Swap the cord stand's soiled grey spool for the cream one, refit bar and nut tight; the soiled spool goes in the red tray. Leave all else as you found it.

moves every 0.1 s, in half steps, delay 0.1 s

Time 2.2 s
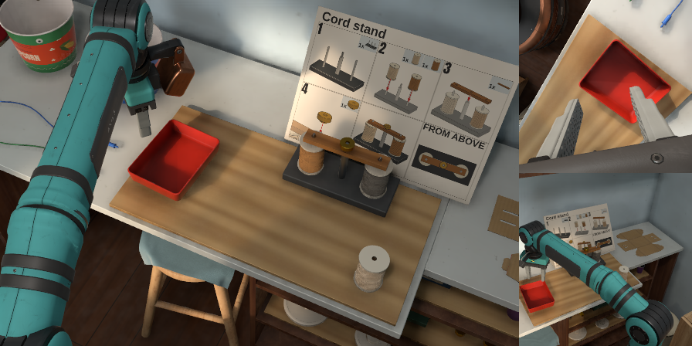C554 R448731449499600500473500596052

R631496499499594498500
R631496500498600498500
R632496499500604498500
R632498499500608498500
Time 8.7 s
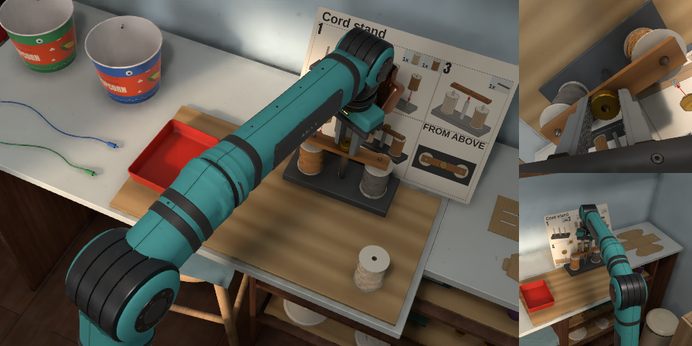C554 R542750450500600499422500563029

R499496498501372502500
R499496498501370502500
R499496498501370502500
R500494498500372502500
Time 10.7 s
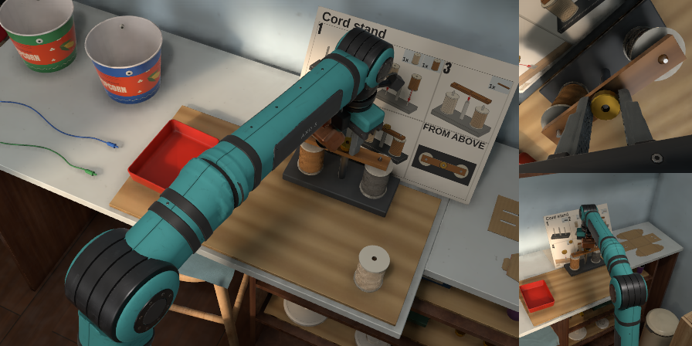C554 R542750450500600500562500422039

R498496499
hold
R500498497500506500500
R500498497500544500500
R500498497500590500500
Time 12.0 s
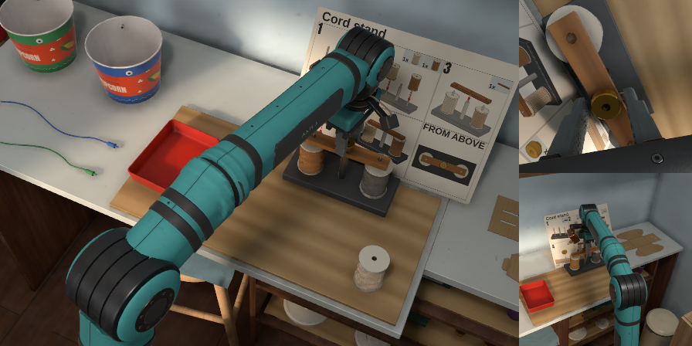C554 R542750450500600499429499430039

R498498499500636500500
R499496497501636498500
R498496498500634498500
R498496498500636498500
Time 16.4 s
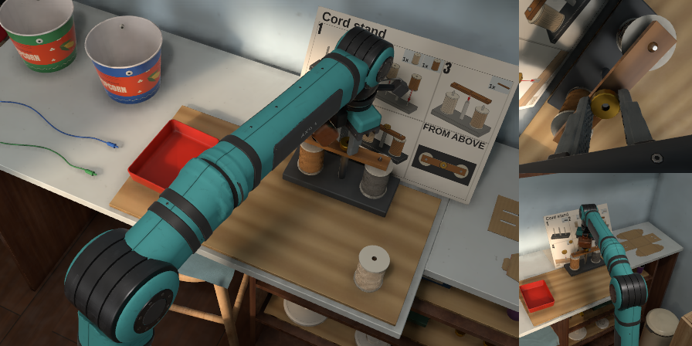C554 R542750450500600500557500418029

hold
hold
hold
R500498497500500500511
hold
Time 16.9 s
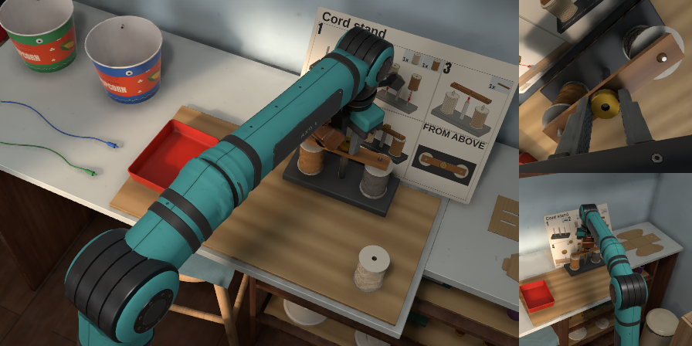C554 R542750450500600500561500421029

hold
hold
R498496499498524499500
R498496499498568499500
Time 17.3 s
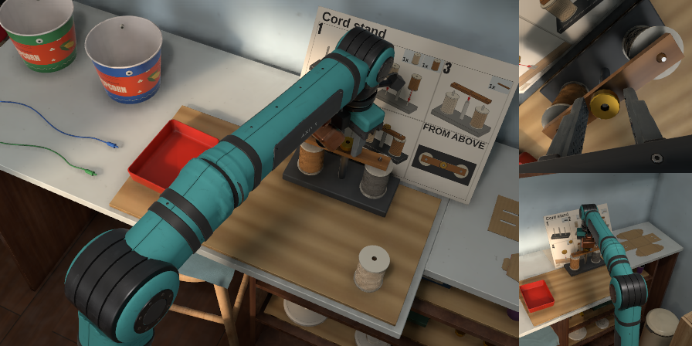C554 R542750450500600500559500420040

R498498499500608500500
R498498499500630500500
R501498498500634500500
R500496498500636500500
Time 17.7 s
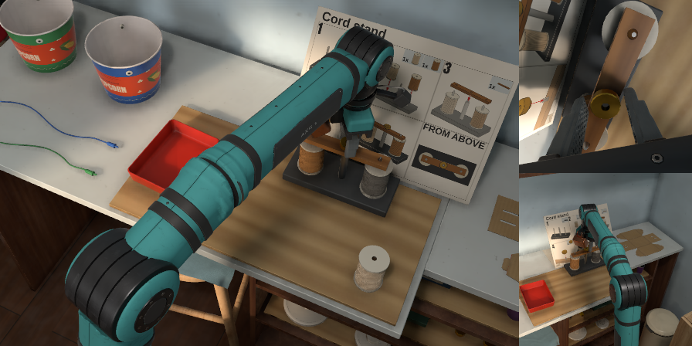C554 R542750450500600499503499400040

R500498498500636500500
R499498498500636500500
R499498498500636500500
R499498498502634499500
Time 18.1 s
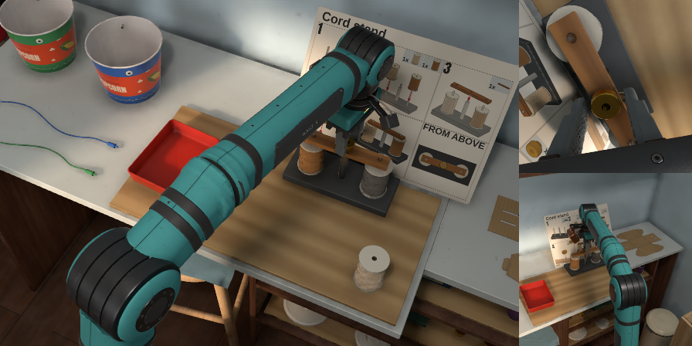C554 R542750450499600499422499438040

R497498498501634498500
R497498496501634498500
R499498498500636500500
R500498498500636500500
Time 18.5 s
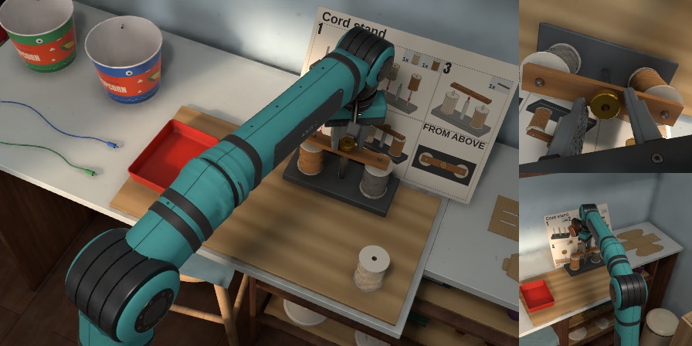C554 R542750450499600500400500504040

R500496498500636500500
R497496499499634498500
R497496499499634498500
R499498499499634499500
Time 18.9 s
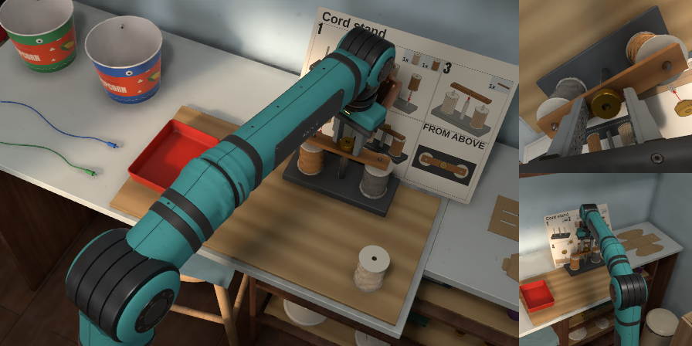C554 R542749450499600500435500576040

R498498499500636500500
R501498498500636500500
R498498498500636500500
R500498498498634500500
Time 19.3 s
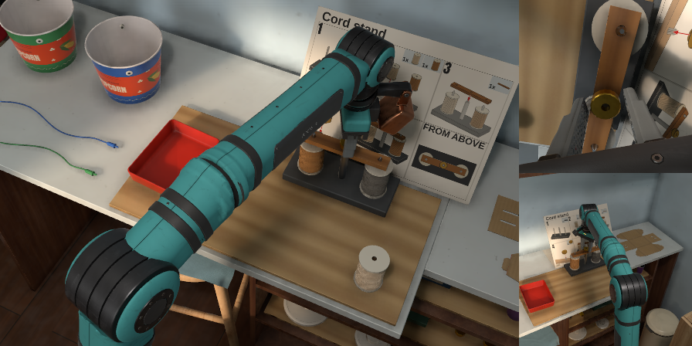C554 R542750450499600500522500598040

R498498498500610500500
R499496498499566498500
R499496498
hold
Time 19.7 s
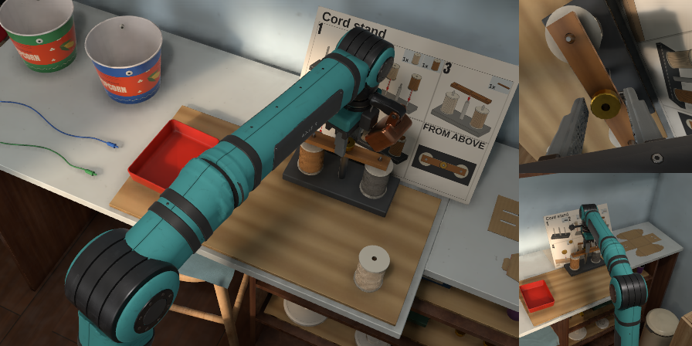C554 R542750450500600500566500575040

R499498498500500500460
R499498498
hold
hold
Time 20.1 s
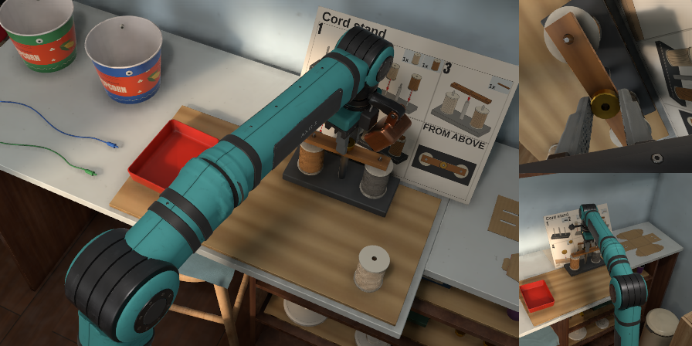C554 R542749450500600500566500575029

R499498499500476500500
R499498499500432500500
R499498498501390502500
R499498498501370502500
R499498498501366502500
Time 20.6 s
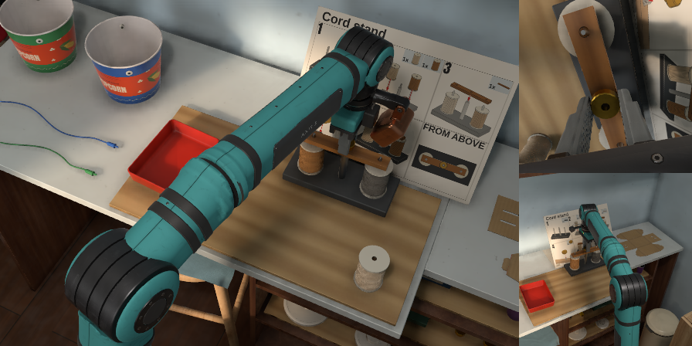C554 R542749450500600500529500596029

R500498498500364500500
R498498498500364500500
R498498498500364500500
R499498497500364500500
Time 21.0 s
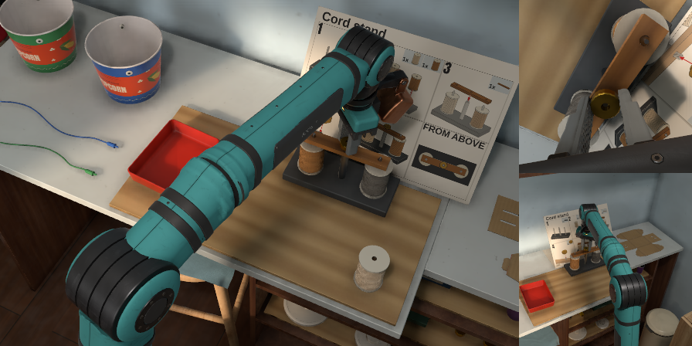C554 R542749450500600500459500591029

R498498499502364501500
R499498499501364501500
R499498498501366502500
R499498498501366502500
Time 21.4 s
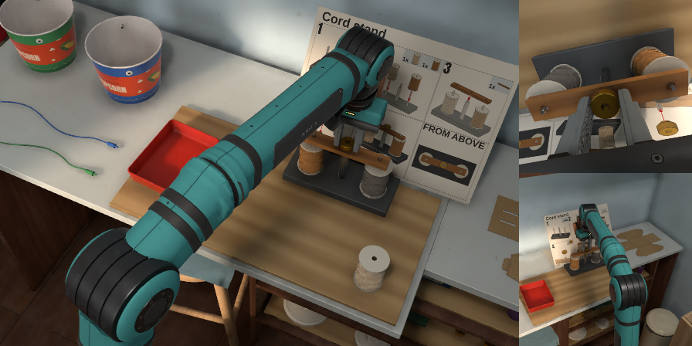C554 R542749450500600500402500521029

R500498498500366502500
R498498498500364502500
R499498498499364502500
R499498497499364502500
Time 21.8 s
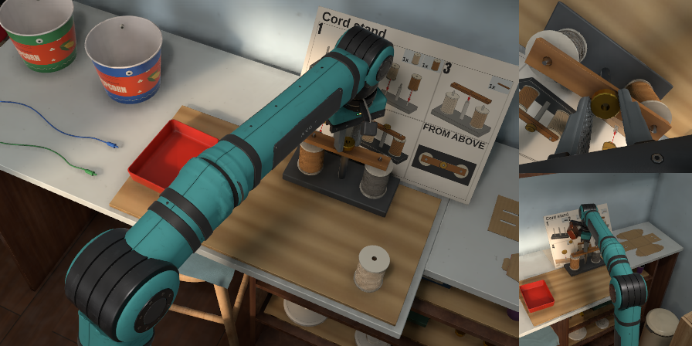C554 R542749450500600500412500452029

R500498497499364502500
R499498498498364501500
R499498498500364500500
R500498498500366500500
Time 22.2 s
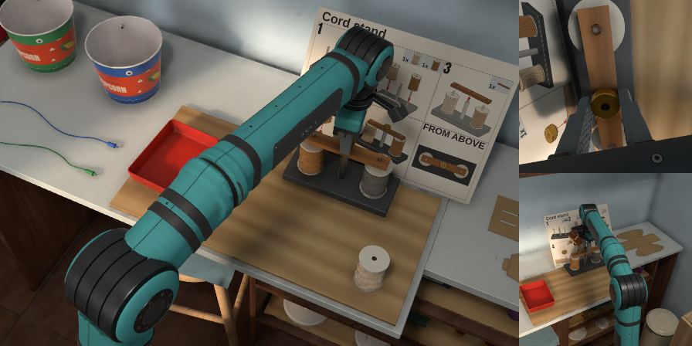C554 R542749450500600500486500401029

R500498498500366500500
R500498498498390500500
R499498497500432500500
hold
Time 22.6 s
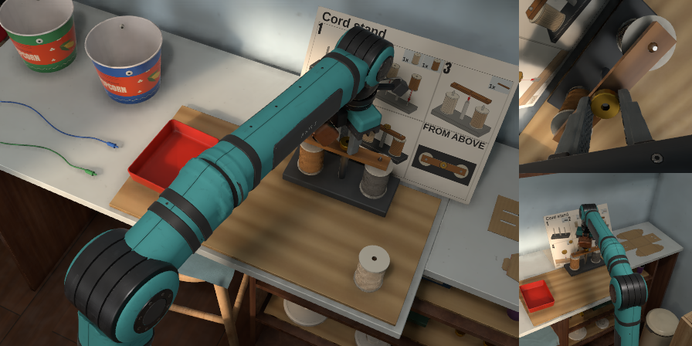C554 R542749450500600500557500418029

hold
hold
R498498499500500500511
hold
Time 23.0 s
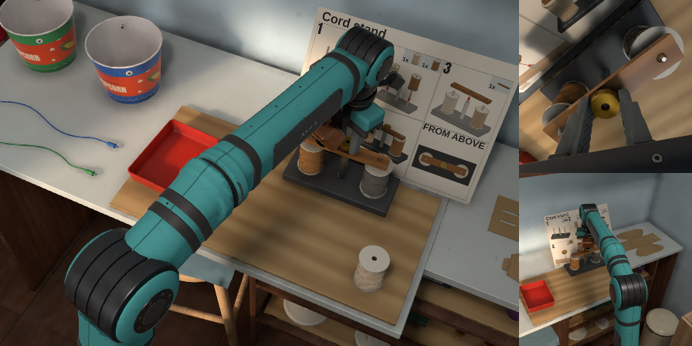C554 R542749450500600500562500421031

hold
hold
R500496497500508500500
R500496497500546500500
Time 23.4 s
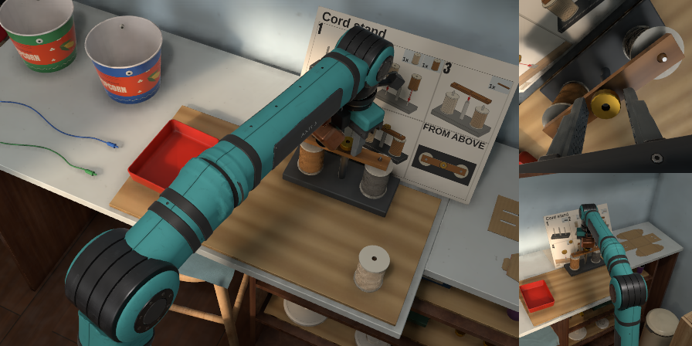C554 R542749450500600500562500422040

R500496497500590500500
R498498499500622500500
R498498499500634500500
R499498498500636500500
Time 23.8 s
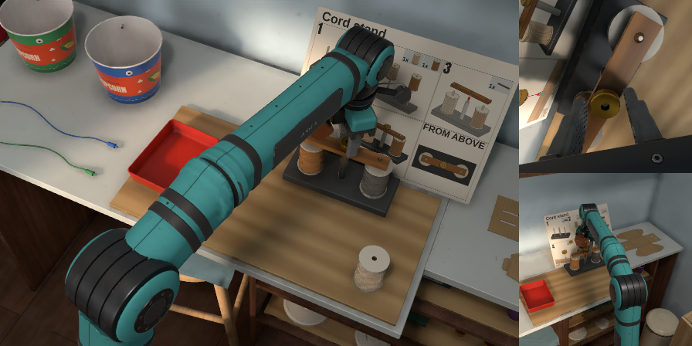C554 R542749450500600500504500400040

R500498498500636500500
R500498498500636500500
R499498498500636500500
R499498498499636498500
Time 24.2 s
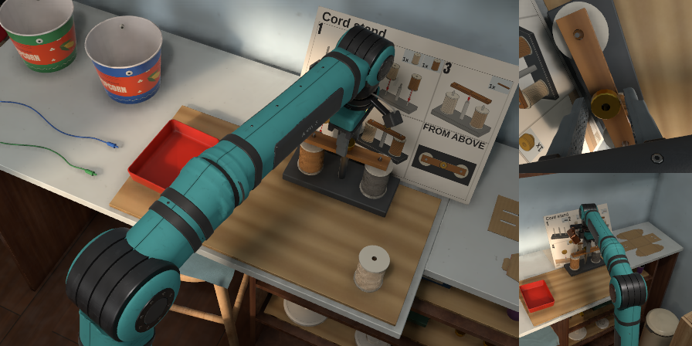C554 R542749450500600499437499423040

R499496499499634499500
R498496499501634498500
R499498497501634498500
R499498496500636498500
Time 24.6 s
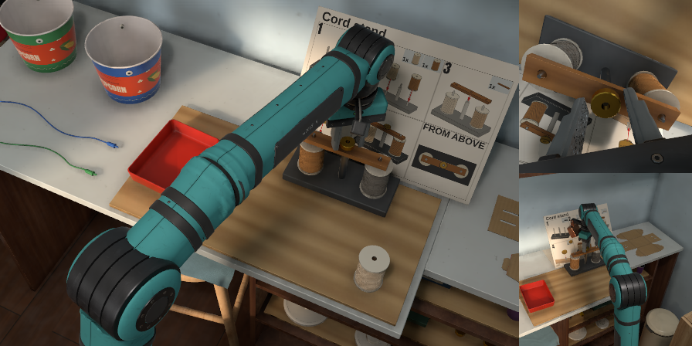C554 R542749450500600499400500504040

R498498498500636500500
R500498498500636500500
R499498498500634500500
R499498498499634498500
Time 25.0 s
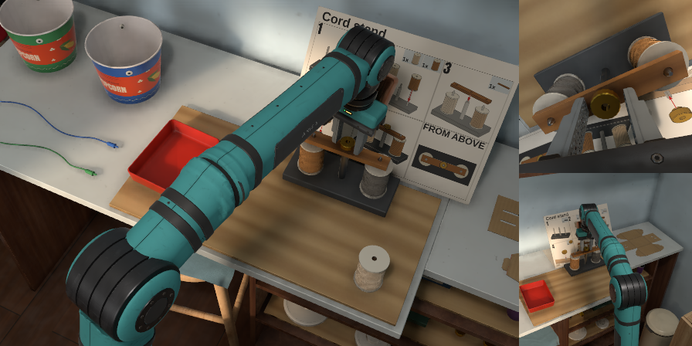C554 R542749450499600500428500569040

R498496499498636499500
R498496499499636497500
R499496498501636498500
R498498498500634498500
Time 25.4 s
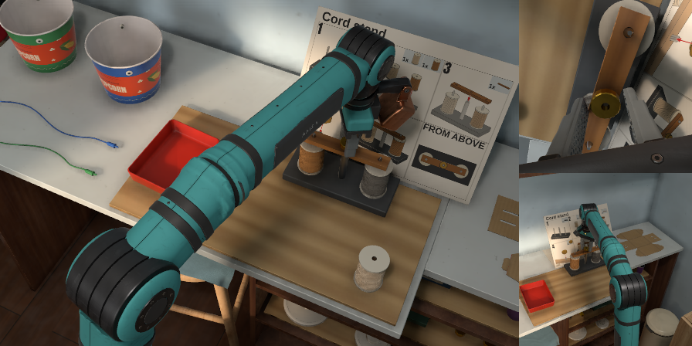C554 R542749450500600500502500600040

R500498498500628500500
R500498500500590500500
hold
R499498498500512500500
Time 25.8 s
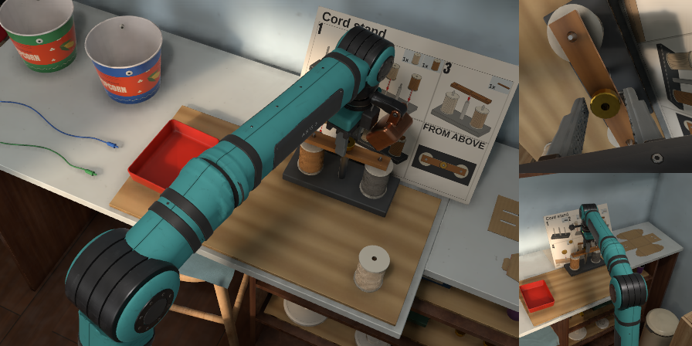C554 R542749450500600500565500576040

R499498498500500500461
hold
hold
hold
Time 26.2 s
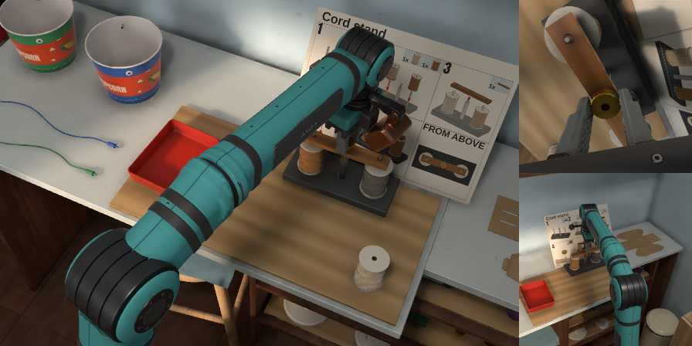C554 R542749450500600500566500575029

R499496499500492500500
R499496499500454500500
R499496498500410500500
R499496498500378500500
R499496498500368500500
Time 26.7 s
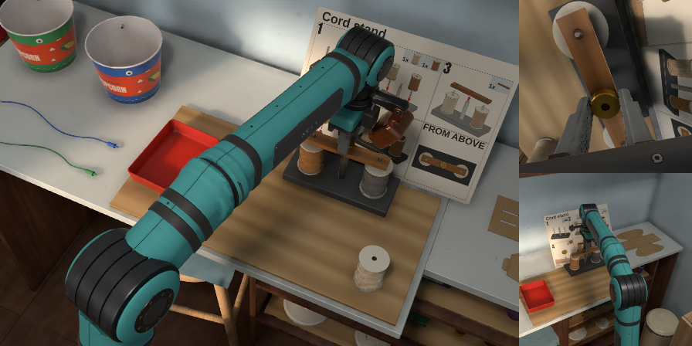C554 R542749450500600500539500592029

R499496498500366500500
R498496498500364500500
R498496498500364500500
R499496497499364502500
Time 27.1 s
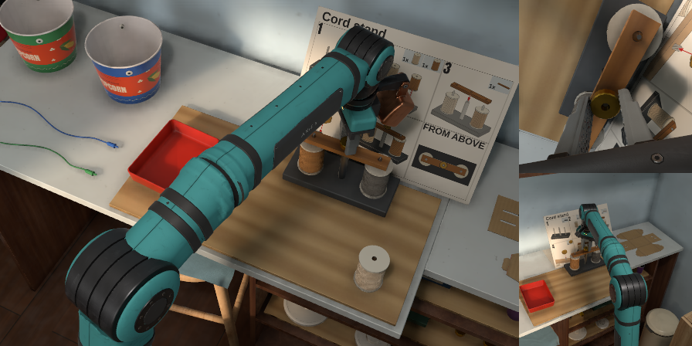C554 R542749450500600500459500591029

R499496497499364502500
R499496499500364500500
R499496498501364502500
R499494498501366502500
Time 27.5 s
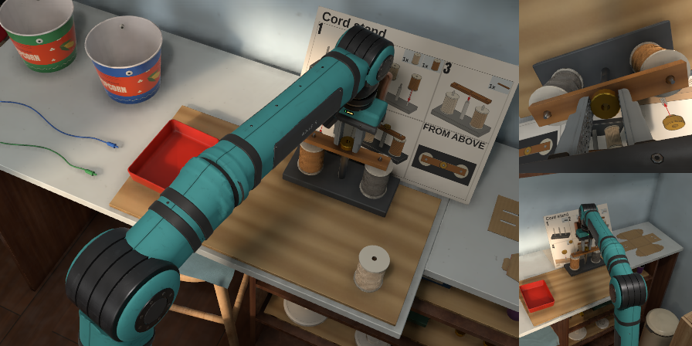C554 R542749450500600499405500532029

R500494498500366502500
R500494498500364502500
R498494498500364502500
R499492497499364502500
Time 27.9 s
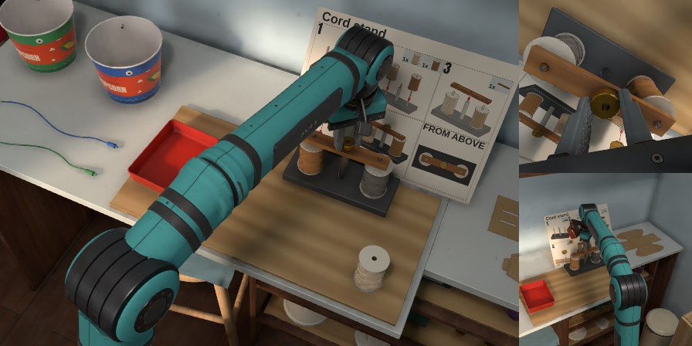C554 R542749450500600500412500452029

R499492497499366502500
R499492499499364501500
R499492498498364501500
R499490498499364503500
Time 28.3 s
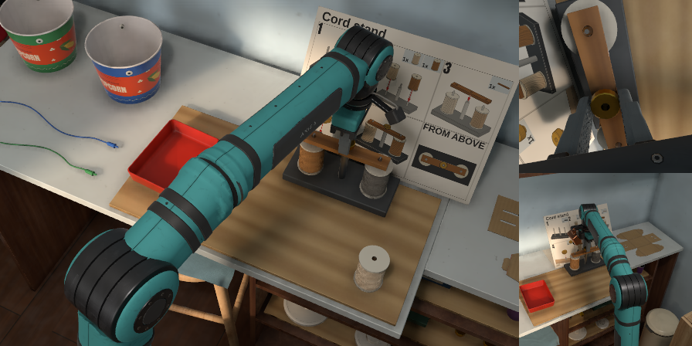C554 R542749450500600500466500406029

R500490498498366502500
R500490498500372500500
R499498498500410500500
hold
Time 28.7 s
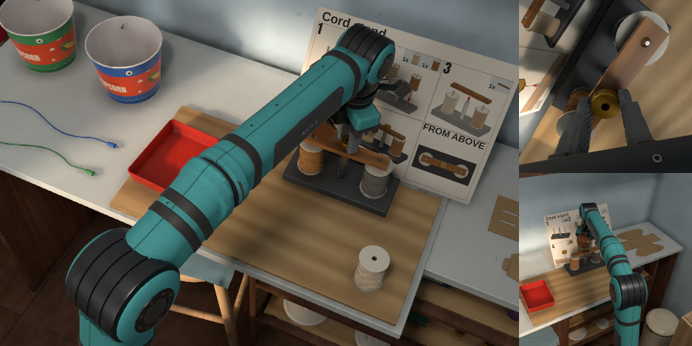C554 R542748450500600500545500411029

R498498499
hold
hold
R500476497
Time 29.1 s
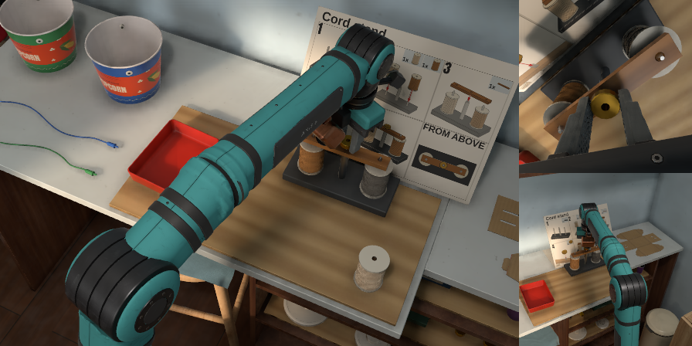C554 R542748450500600500562500421029

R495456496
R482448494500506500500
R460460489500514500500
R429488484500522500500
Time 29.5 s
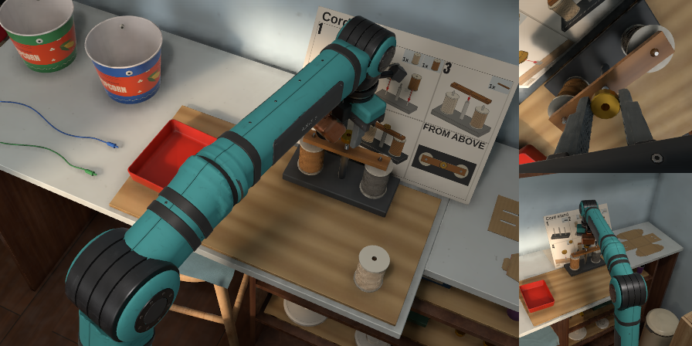C554 R540742450500600499560500420030

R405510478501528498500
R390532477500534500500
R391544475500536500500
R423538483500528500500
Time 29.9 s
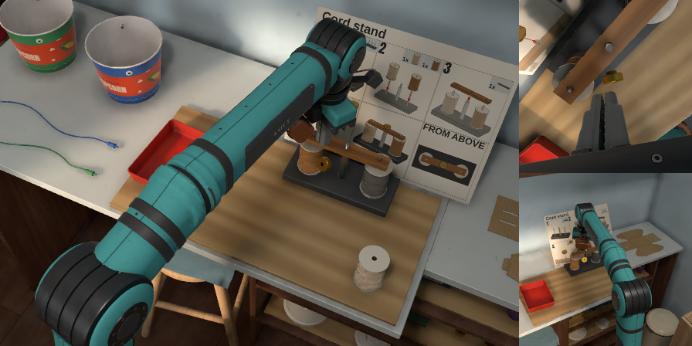C554 R524745446501600500545499411000

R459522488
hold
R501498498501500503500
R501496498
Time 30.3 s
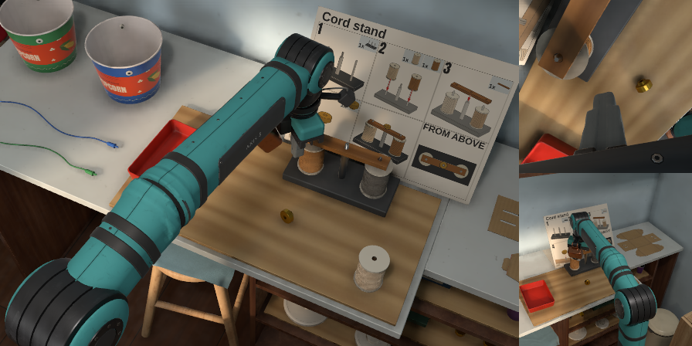C554 R517749445501600499537499407000

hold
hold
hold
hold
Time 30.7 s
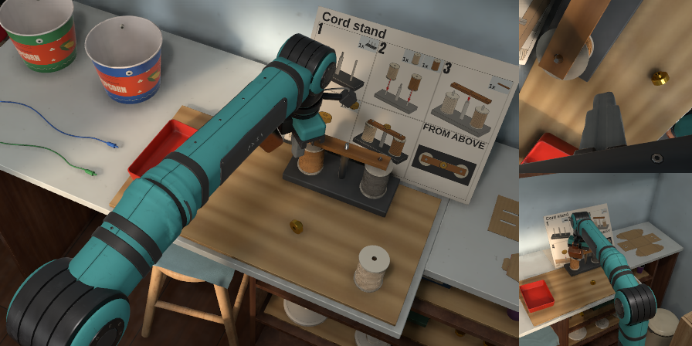C554 R517749445500600500537500407000

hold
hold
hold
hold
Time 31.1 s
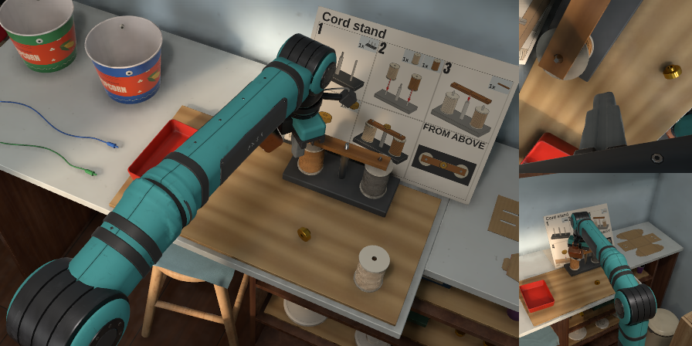C554 R517749445500600500537500407000

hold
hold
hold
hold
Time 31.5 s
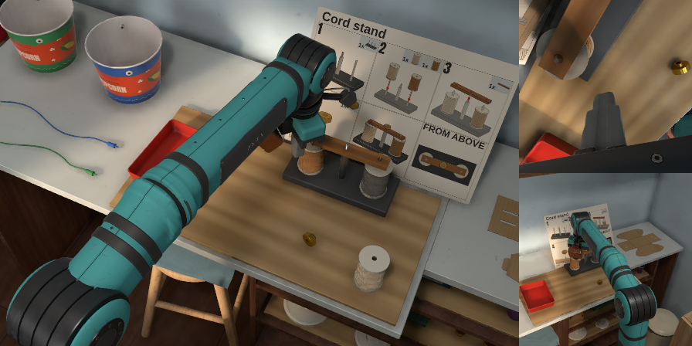C554 R517749445500600500537500407000

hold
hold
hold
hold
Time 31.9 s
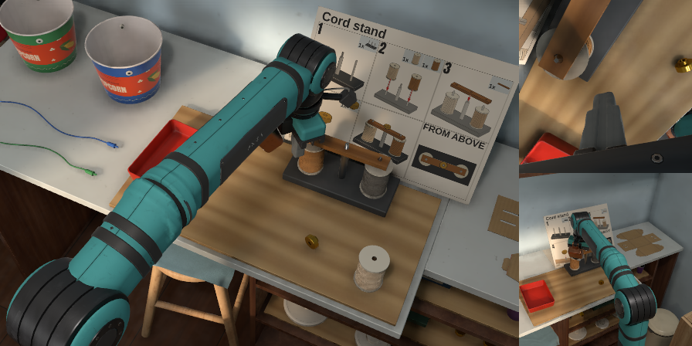C554 R517749445500600500537500407000

R502496490507534492540
R505496481516568487540
R506496464525596483540
R508498453530600486531
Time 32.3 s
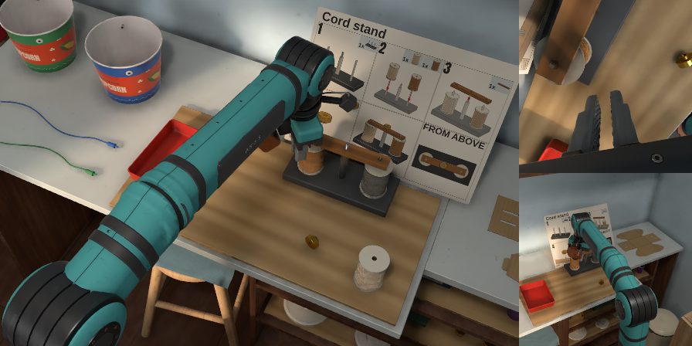C554 R518749443505600504514504401034

R509502442533600490500
R512504435535598493500
R513508429538598495500
R513510427540596498500
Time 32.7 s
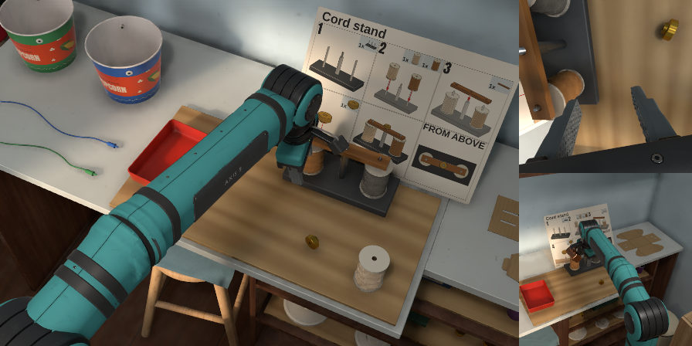C554 R519749435516597515462520410055

R511516430545596501500
R510522431548594504500
R509528434550592506500
R509536438552590510500
